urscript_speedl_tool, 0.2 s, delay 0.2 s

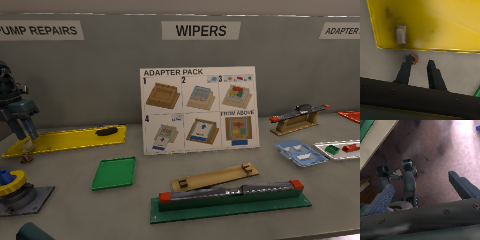R 382 124 19, 0 100 0, 91 0 -41, 110. L -510 301 435, 2 100 -1, 100 -2 4, 30. Base. Head 24 29. Camera 384, 0 49 87, 100 0 0

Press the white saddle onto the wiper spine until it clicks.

speedl(in_tool([0.000, 0.000, 0.000, 0.00, 0.00, 0.00]), a=5) # right
rq_move(0) # right
speedl(in_tool([0.031, -0.048, 0.035, 0.01, 0.00, -0.16]), a=5) # left
rq_move(185) # left
set_base([0.000, 0.000, 0.00])
set_head([0.00, 0.00])
